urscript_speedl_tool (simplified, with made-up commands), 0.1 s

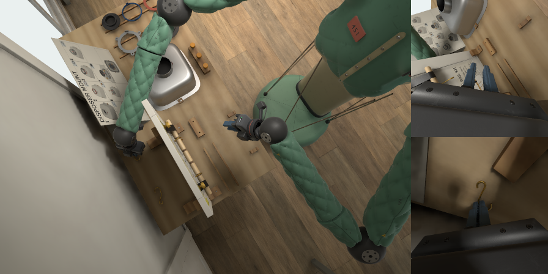R -338 1245 123, -6 97 -25, 97 -1 -25, 3. L 79 1010 204, -63 75 22, 65 66 -39, 17. Base. Camera 1261, -1 99 16, 100 1 0

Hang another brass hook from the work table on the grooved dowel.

right: speedl(in_tool([0.004, -0.002, -0.022, 0.00, 0.00, 0.00]), a=5)
right: rq_move(255)
left: speedl(in_tool([0.000, 0.000, 0.000, 0.00, 0.00, 0.00]), a=5)
left: rq_move(216)
set_base([0.000, 0.000, 0.00])
